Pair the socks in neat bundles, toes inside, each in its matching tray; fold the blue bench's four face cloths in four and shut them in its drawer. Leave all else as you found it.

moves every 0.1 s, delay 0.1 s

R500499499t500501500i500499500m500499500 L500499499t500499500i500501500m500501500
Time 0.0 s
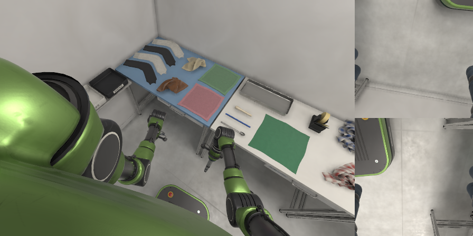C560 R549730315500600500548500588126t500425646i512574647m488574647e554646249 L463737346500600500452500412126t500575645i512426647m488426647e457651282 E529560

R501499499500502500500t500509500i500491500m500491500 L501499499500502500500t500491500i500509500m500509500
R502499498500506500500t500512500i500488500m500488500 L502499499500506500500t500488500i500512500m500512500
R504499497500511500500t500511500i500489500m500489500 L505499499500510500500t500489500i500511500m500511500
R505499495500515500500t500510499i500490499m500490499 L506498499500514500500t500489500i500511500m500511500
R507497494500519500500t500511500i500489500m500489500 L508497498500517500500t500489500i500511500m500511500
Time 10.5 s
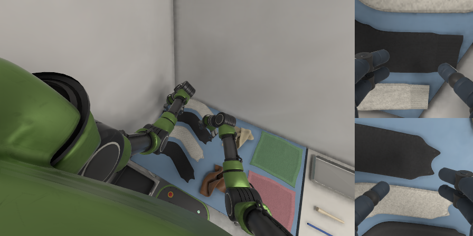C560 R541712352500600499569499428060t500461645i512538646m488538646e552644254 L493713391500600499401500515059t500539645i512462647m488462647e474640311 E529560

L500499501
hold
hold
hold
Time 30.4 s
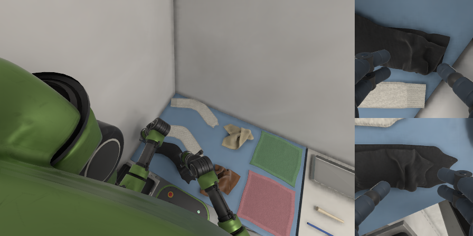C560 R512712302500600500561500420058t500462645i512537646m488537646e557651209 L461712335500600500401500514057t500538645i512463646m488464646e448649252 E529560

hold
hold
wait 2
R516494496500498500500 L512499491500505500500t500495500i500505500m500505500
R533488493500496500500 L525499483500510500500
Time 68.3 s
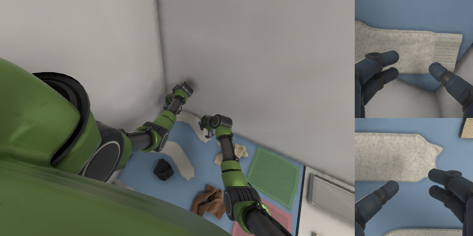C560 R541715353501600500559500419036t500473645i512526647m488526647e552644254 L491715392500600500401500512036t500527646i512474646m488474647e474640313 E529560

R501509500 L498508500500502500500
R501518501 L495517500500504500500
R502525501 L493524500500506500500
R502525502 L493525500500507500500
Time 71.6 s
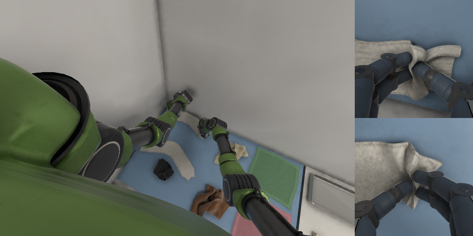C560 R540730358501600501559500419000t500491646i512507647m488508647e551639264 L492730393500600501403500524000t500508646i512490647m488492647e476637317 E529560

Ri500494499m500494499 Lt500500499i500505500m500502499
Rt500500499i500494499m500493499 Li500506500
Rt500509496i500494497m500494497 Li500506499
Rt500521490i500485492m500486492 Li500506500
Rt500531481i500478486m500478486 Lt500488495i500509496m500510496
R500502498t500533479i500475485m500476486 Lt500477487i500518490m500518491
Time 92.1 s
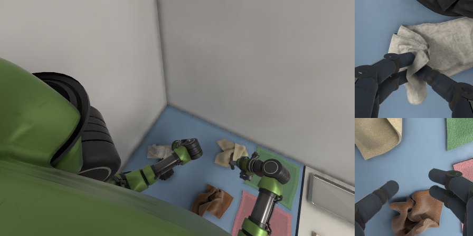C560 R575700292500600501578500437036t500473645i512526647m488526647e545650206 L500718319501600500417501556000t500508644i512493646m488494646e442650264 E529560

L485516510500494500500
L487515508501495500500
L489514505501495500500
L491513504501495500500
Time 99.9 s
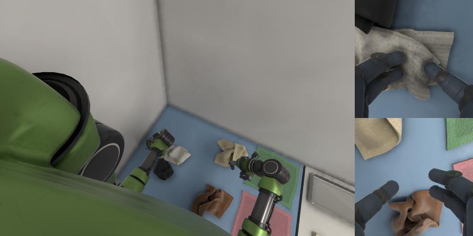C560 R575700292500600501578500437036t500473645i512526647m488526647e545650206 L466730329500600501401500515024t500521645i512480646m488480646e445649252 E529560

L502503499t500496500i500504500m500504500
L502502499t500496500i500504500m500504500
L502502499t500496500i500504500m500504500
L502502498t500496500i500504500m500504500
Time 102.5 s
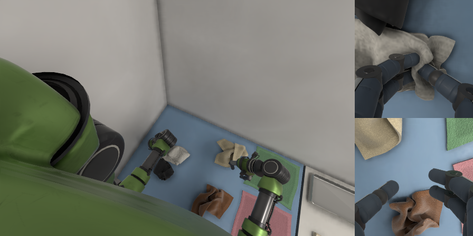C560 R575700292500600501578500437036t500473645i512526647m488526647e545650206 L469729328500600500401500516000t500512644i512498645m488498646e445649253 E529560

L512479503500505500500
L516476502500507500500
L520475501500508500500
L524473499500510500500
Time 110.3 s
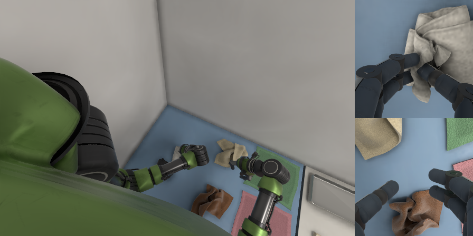C560 R575700292500600501578500437036t500473645i512526647m488526647e545650206 L511726316500600500428500569000t500512644i512499645m488498646e447651268 E529560

L500501499
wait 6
Lt500472483i500521487
Lt500484492i500508495m500509494
Lt500511501i500480502m500481501
Lt500530502i500464502m500468502
Lt500535501i500465501m500460500
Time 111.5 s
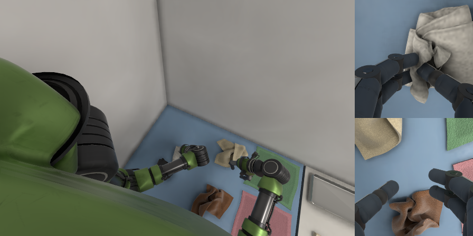C560 R575700292500600501578500437036t500473645i512526647m488526647e545650206 L511726315500600500428500569000t500512643i512495646m488495646e447651268 E529560

Lt500533499i500471499
Lt500523498i500486499m500485499
Lt500515499
Lt500508499
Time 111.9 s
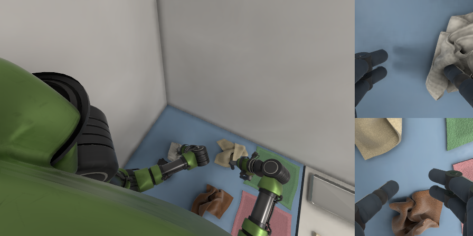C560 R575700292500600501578500437036t500473645i512526647m488526647e545650206 L511726315500600500428500569074t500549644i512459647m488458646e447651268 E529560

Lt500502500
Lt500497501
Lt500495501
Lt500493501
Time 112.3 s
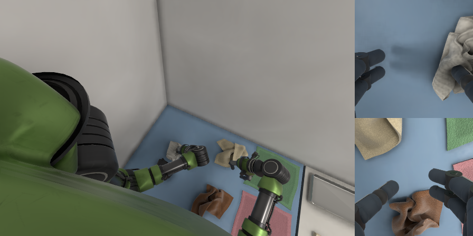C560 R575700292500600501578500437036t500473645i512526647m488526647e545650206 L511726315500600500428500569080t500554644i512457647m488457647e447651268 E529560

Lt500493501
Lt500493501
L501497499t500493501
L502494498t500494501
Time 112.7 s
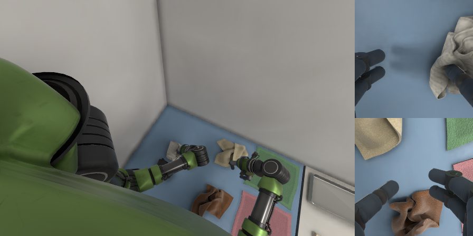C560 R575700292500600501578500437036t500473645i512526647m488526647e545650206 L511726315500600500428500569073t500547645i512457647m488457647e447651268 E529560

L502490498
L501488497
L500486498t500501500
L499485498
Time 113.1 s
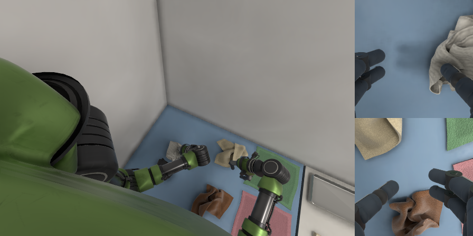C560 R575700292500600501578500437036t500473645i512526647m488526647e545650206 L512723315500600500428500569068t500542646i512457647m488457647e447651268 E529560

L497484499500498500500
L492483500500496500500
L486481501500494500500
L479480502500493500500
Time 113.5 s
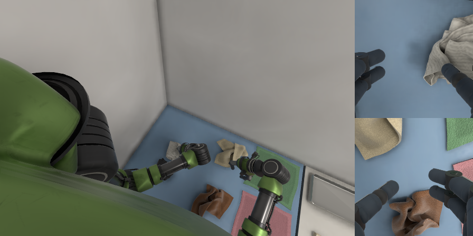C560 R575700292500600501578500437036t500473645i512526647m488526647e545650206 L510718315500600500426500567069t500543646i512457647m488457647e446651268 E529560

L473478503500493500500
L470479504500493500500
L477484503
hold
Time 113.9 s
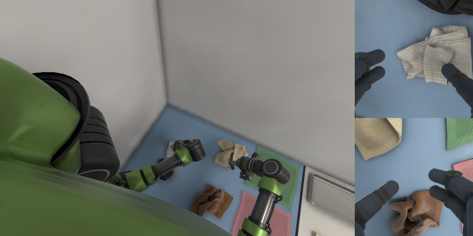C560 R575700292500600501578500437036t500473645i512526647m488526647e545650206 L502711316500600500421500561069t500543646i512457647m488457647e441650264 E529560

hold
hold
hold
hold
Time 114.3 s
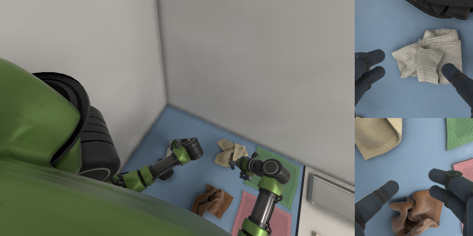C560 R575700292500600501578500437036t500473645i512526647m488526647e545650206 L500710316500600500420500560069t500543646i512457647m488457647e440650263 E529560

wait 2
L497502504t500505500i500495500m500496500
L495506509t500513500i500487500m500488500
L494508513500501500500t500521500i500479500m500480500
L494509514t500525499i500477500m500479500
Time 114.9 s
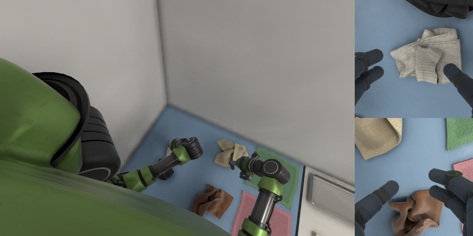C560 R575700292500600501578500437036t500473645i512526647m488526647e545650206 L500711318500600500420500560078t500548646i512453647m488453647e440650263 E529560

L494508513t500520499i500480499m500481500
L495508512501501500500m500487499
L495507510
L496507508500502500500
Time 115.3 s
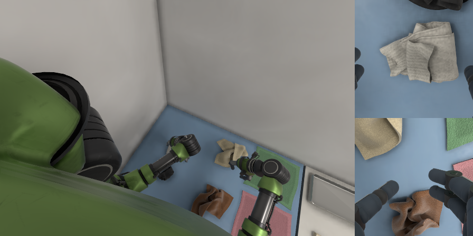C560 R575700292500600501578500437036t500473645i512526647m488526647e545650206 L498713322500600500421500561126t500574645i512427646m488428647e442650262 E529560

L497505506
L498505504
L499504502
L499503501
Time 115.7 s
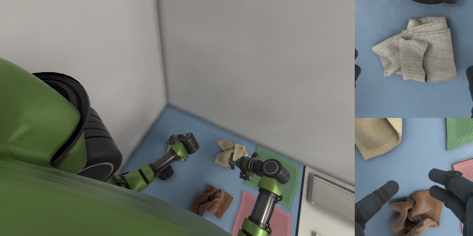C560 R575700292500600501578500437036t500473645i512526647m488526647e545650206 L497716325500600500422500562126t500575645i512426646m488426646e443650262 E529560

L500502500
L500502499
hold
L499501499
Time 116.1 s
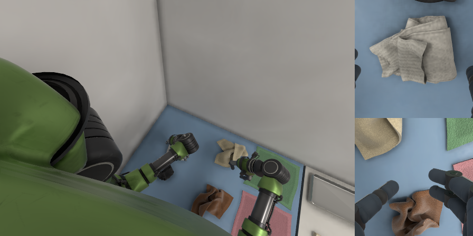C560 R575700292500600501578500437036t500473645i512526647m488526647e545650206 L497717325500600500422500562126t500575645i512426646m488426646e443650262 E529560

L499501499
L499502499
hold
L500502499
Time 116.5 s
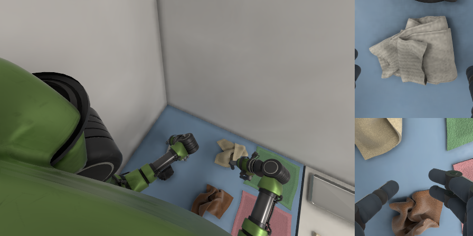C560 R575700292500600501578500437036t500473645i512526647m488526647e545650206 L497717325500600500422500562126t500575645i512426646m488426646e443650262 E529560

L500502499
L500504500
L499510500
L499516500
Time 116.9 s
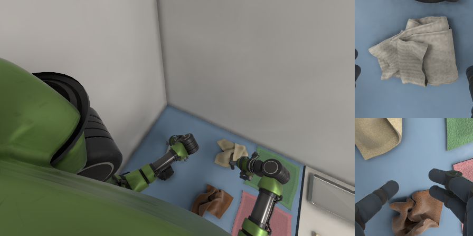C560 R575700292500600501578500437036t500473645i512526647m488526647e545650206 L497718325500600500422500562126t500575645i512426646m488426646e443650262 E529560

L500521499
L500523499
L500520499
L499516499
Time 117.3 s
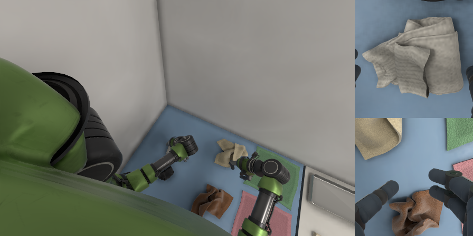C560 R575700292500600501578500437036t500473645i512526647m488526647e545650206 L497724325500600500422500562126t500575645i512426646m488426646e444650263 E529560

L499512499
L499509499
L500507499
L500505499
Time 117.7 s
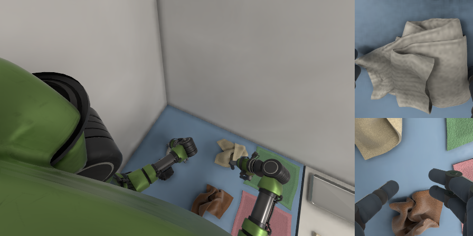C560 R575700292500600501578500437036t500473645i512526647m488526647e545650206 L497729325500600500422500562126t500575645i512426646m488426646e445651264 E529560

hold
hold
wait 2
Lt500495500i500505500m500505500
L499499500t500488500i500513500m500512500
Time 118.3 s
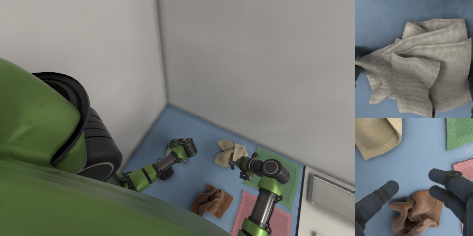C560 R575700292500600501578500437036t500473645i512526647m488526647e545650206 L497730325500600500422500562126t500575645i512426646m488426646e445651264 E529560

Lt500488500i500513500m500512500
Lt500489500i500512500m500511500
Lt500488500i500512500m500511500
Lt500488500i500513500m500512500
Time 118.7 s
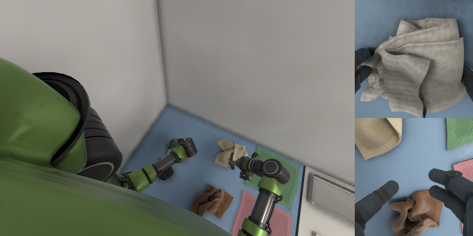C560 R575700292500600501578500437036t500473645i512526647m488526647e545650206 L497730325500600500422500562103t500561646i512441646m488441647e445651264 E529560

Lt500489500i500512500m500512500
Lt500489500i500512500m500512500
Lt500488500i500512500m500512500
Lt500488500i500512500m500512500
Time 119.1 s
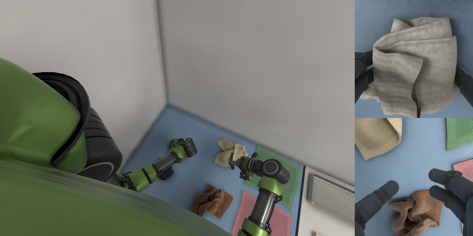C560 R575700292500600501578500437036t500473645i512526647m488526647e545650206 L497730325500600500422500562075t500547646i512456646m488455647e445651264 E529560

Lt500488500i500512500m500512500
Lt500488500i500512500m500512500
Li500502500m500507500
Lt500491498i500507499m500507499
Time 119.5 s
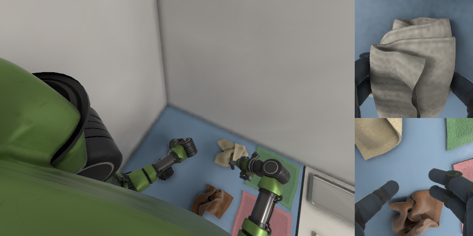C560 R575700292500600501578500437036t500473645i512526647m488526647e545650206 L497730325500600500422500562048t500534646i512469647m488468647e445651264 E529560

Lt500497500i500503500m500503500
Lt500493498i500506499m500506499
Lt500483495i500512497m500513497
Lt500474490i500519494m500520494
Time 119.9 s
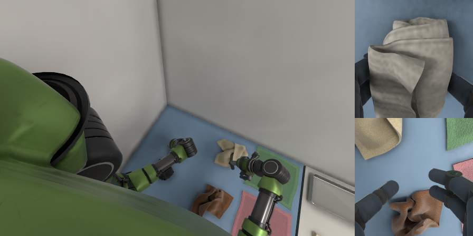C560 R575700292500600501578500437036t500473645i512526647m488526647e545650206 L497730325500600500422500562037t500527645i512473646m488473646e445651264 E529560

Lt500481494i500515496m500516496
L499500500t500493499i500507499m500508499
Lt500499502i500503501m500504500
Lt500501502i500501501m500502500
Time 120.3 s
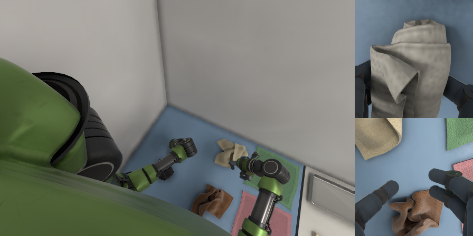C560 R575700292500600501578500437036t500473645i512526647m488526647e545650206 L497730325500600500422500562014t500514641i512483644m488482645e445651264 E529560

Lt500501501i500501501m500502500
L499500500t500501501i500500501m500501500
Lt500501501m500501501
L498500500t500501501i500500501m500501500
Lt500501501m500501500
hold
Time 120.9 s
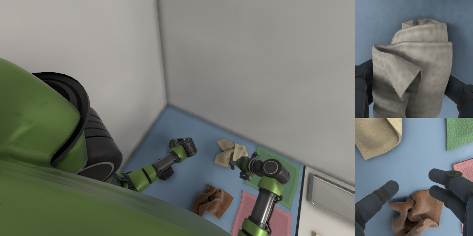C560 R575700292500600501578500437036t500473645i512526647m488526647e545650206 L497731326500600500422500562020t500518644i512481646m488480646e445651264 E529560

L499499500m500501500
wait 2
L499500500
hold
L498500500
hold
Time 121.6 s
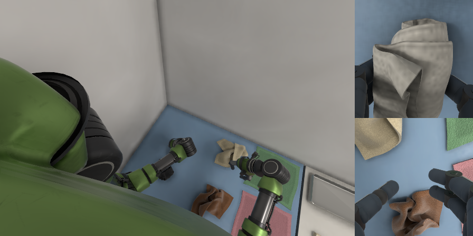C560 R575700292500600501578500437036t500473645i512526647m488526647e545650206 L496730326500600500422500562022t500519645i512481647m488480647e445651264 E529560

hold
hold
L499500500
hold
L498500500
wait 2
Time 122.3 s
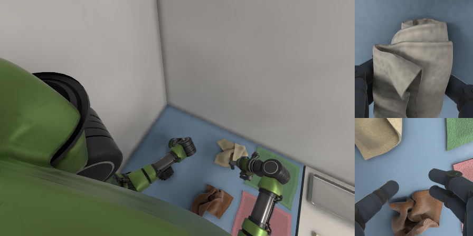C560 R575700292500600501578500437036t500473645i512526647m488526647e545650206 L496731326500600500422500562022t500519645i512481647m488480647e445651264 E529560

L499499500
hold
L499500500
L499500500
hold
L499499500
hold
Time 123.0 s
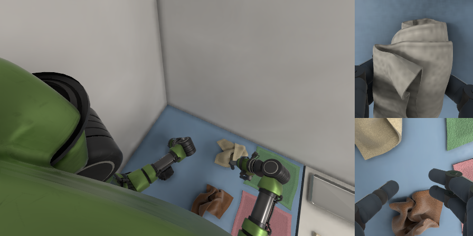C560 R575700292500600501578500437036t500473645i512526647m488526647e545650206 L495730327500600500422500562022t500519645i512481647m488480647e445651263 E529560

L499500500
L499500500
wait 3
L499495499
L499490499
L499485499
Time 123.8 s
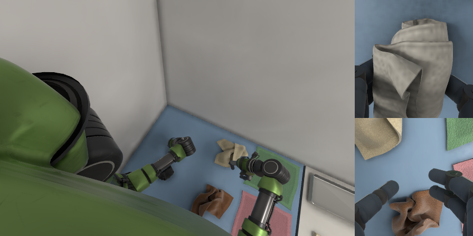C560 R575700292500600501578500437036t500473645i512526647m488526647e545650206 L495730327500600500422500562022t500519645i512481647m488480647e445651263 E529560

L499482499
L500481499
L500480500
L499477503
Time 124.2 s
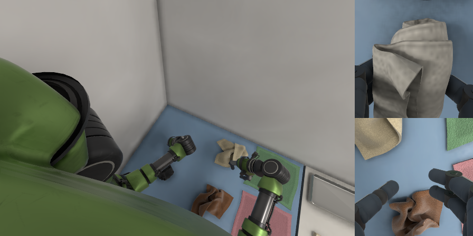C560 R575700292500600501578500437036t500473645i512526647m488526647e545650206 L495725327500600500422500562022t500520645i512481647m488480647e444650262 E529560

L497475507500499500500
L495472513
L494472519500498500500
L492473524
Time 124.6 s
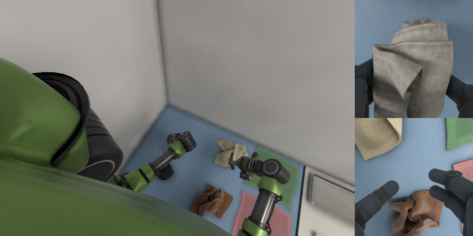C560 R575700292500600501578500437036t500473645i512526647m488526647e545650206 L494717329500600500421500562022t500520645i512481647m488480647e444650262 E529560

L491477528501498500500
L491482531501497500500
L491486535501496500500
L490489540500495500500
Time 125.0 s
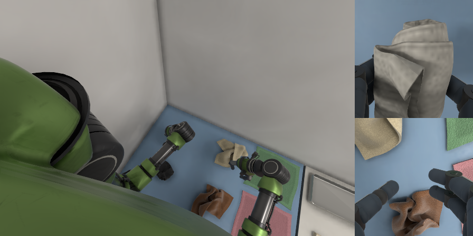C560 R575700292500600501578500437036t500473645i512526647m488526647e545650206 L492710337500600500420500560022t500520645i512481647m488480647e448651263 E529560

L489491545500495500500
L488493551500495500500
L487494556500496501500
L487495561501496501500
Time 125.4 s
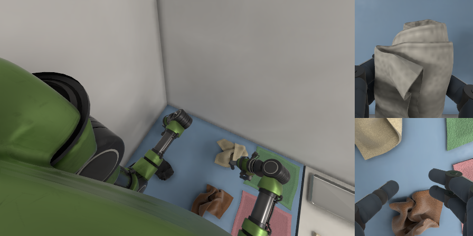C560 R575700292500600501578500437036t500473645i512526647m488526647e545650206 L489707352501600500417501556022t500520645i512481647m488480647e455652271 E529560

L487496561501496500500
L490497544501497500500
L494498524
hold
